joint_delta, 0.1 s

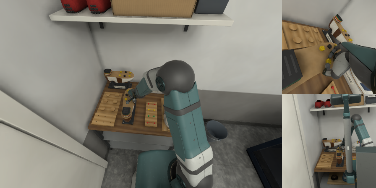R joints -31 32 116 -5 0, 520 291 127, 0 0 -100, 86 51 0, 11, tips 16 29 106, 20 66 108, 6 45 69. Torso joints 652. Base. Head 5 50. Camera 17 180 813, 64 6 -77, 9 -100 0

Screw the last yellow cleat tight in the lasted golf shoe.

R500500500500500496t489503500i510495500m500500500 B500500500 E500500
